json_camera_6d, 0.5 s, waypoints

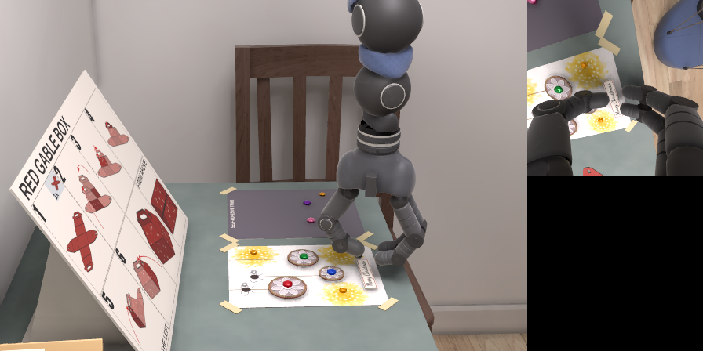R 159 121 1174, 0 91 42, 96 12 -25, 17, tips 0 -21 159, 15 19 160, -15 19 160. Base. Camera 1426, 1 -91 -42
{"arm": {"position": [0.159, 0.121, 1.174], "rotation": [0.277, -0.403, 0.873, 0.961, 0.121, -0.249], "gripper": 0.017, "thumb": [0.000, -0.021, 0.159], "index": [0.015, 0.019, 0.160], "middle": [-0.015, 0.019, 0.160]}, "base": [0.000, 0.000, 0.000]}

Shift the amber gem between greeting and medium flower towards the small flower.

{"arm": {"position": [0.138, 0.107, 1.197], "rotation": [0.760, -0.273, 0.590, 0.650, 0.326, -0.686], "gripper": 0.017, "thumb": [0.000, -0.021, 0.159], "index": [0.015, 0.018, 0.160], "middle": [-0.015, 0.019, 0.160]}, "base": [0.000, 0.000, 0.000]}
